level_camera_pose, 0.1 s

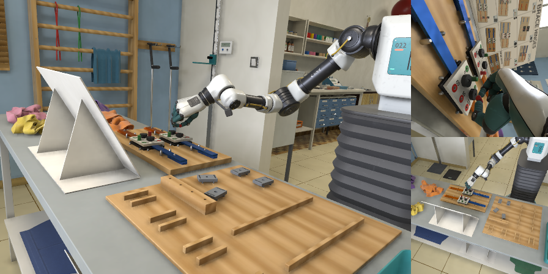R -87 241 1109, -43 79 44, -74 -3 -68, 1, tips 17 34 106, 18 57 108, 6 44 67, -10 41 60, -21 40 54. Base. Camera 315, 2 24 97, 100 -7 0
R478560527457579544426497432001t500500500i500500500m500500500r500500500l500500500 B500500500

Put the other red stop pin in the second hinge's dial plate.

R478560528462584538424495435000t500501500i501498499
